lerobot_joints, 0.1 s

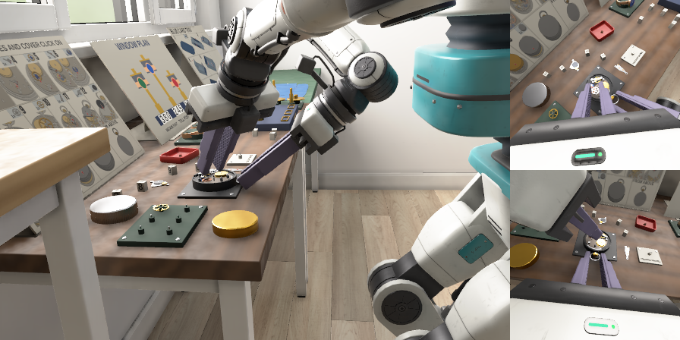R joints 91 -14 -122 106 -138 94 -44, 433 61 19, 79 -6 -62, -7 -100 0, 24. L joints 83 49 -99 116 -117 44 29, 493 71 47, 39 -47 -79, -75 -66 2, 18. Torso joints 226. Base. Camera 337 804 272, 11 -95 -31, -99 -9 -6
{"right_j1.pos": 91.4, "right_j2.pos": -13.5, "right_j3.pos": -121.9, "right_j4.pos": 106.3, "right_j5.pos": -138.3, "right_j6.pos": 94.3, "right_j7.pos": -44.1, "right_grip.pos": 19, "left_j1.pos": 83.1, "left_j2.pos": 48.5, "left_j3.pos": -98.9, "left_j4.pos": 116.2, "left_j5.pos": -116.7, "left_j6.pos": 44.5, "left_j7.pos": 28.9, "left_grip.pos": 14, "t1.pos": 225.6, "forward.pos": 0.0, "left.pos": 0.0, "turn_left.pos": 0.0}

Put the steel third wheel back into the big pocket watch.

{"right_j1.pos": 91.4, "right_j2.pos": -13.5, "right_j3.pos": -121.9, "right_j4.pos": 106.3, "right_j5.pos": -138.3, "right_j6.pos": 94.3, "right_j7.pos": -44.1, "right_grip.pos": 11, "left_j1.pos": 82.8, "left_j2.pos": 48.6, "left_j3.pos": -99.0, "left_j4.pos": 116.2, "left_j5.pos": -117.0, "left_j6.pos": 44.2, "left_j7.pos": 28.9, "left_grip.pos": 12, "t1.pos": 225.6, "forward.pos": 0.0, "left.pos": 0.0, "turn_left.pos": 0.0}
